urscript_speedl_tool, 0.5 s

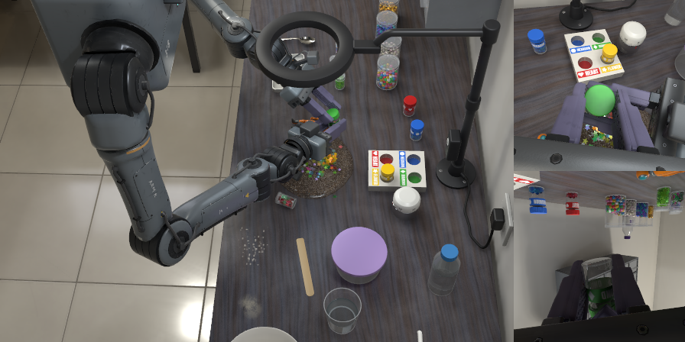R 81 1377 1114, 66 22 72, -75 17 64, 28. L 69 1341 1116, 68 62 -39, -50 0 -87, 31. Base. Camera 1498, -6 81 58, 100 8 0

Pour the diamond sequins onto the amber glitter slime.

speedl(in_tool([0.000, 0.000, 0.000, 0.00, 0.00, 0.00]), a=5) # right
rq_move(255) # right
speedl(in_tool([-0.005, 0.000, 0.003, 0.00, -0.23, 0.00]), a=5) # left
rq_move(255) # left
set_base([0.000, 0.000, 0.000])
